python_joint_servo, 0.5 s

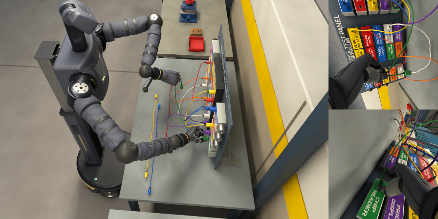R joints 71 49 -110 84 -83 -12 88, 661 -224 76, 90 -7 -44, 5 100 -6, 4, tips 17 34 124, 16 61 126, 6 45 63, -10 43 56, -22 42 51. L joints 96 16 -111 119 30 -101 52, 517 73 241, 47 67 -57, -82 58 0, 0, tips 15 -41 125, 16 -52 126, 7 -45 63, -10 -43 56, -22 -42 51. Torso joints 741. Base. Camera 435 -960 1260, 0 62 -78, 100 -1 0
right.servo_j([1.237, 0.861, -1.912, 1.468, -1.454, -0.214, 1.537])
right.gripper.move(0.004)
right.move_thumb(0.017, 0.034, 0.124)
right.move_index(0.016, 0.061, 0.126)
right.move_middle(0.006, 0.045, 0.063)
right.move_ring(-0.010, 0.043, 0.056)
right.move_little(-0.022, 0.042, 0.051)
left.servo_j([1.682, 0.282, -1.936, 2.083, 0.532, -1.770, 0.915])
left.gripper.move(0.000)
left.move_thumb(0.015, -0.041, 0.125)
left.move_index(0.016, -0.052, 0.126)
left.move_middle(0.007, -0.045, 0.063)
left.move_ring(-0.010, -0.043, 0.056)
left.move_little(-0.022, -0.042, 0.051)
torso.move(0.741)
base.move(0.000, 0.000, 0.000)

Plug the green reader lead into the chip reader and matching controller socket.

right.servo_j([1.235, 0.850, -1.910, 1.447, -1.476, -0.219, 1.562])
right.gripper.move(0.000)
right.move_thumb(0.019, 0.070, 0.107)
right.move_index(0.023, 0.025, 0.107)
right.move_little(-0.021, 0.042, 0.051)
left.servo_j([1.682, 0.081, -2.068, 2.051, 0.837, -2.012, 1.371])
left.move_thumb(0.017, -0.060, 0.118)
left.move_index(0.020, -0.033, 0.119)
left.move_little(-0.021, -0.041, 0.051)
torso.move(0.743)
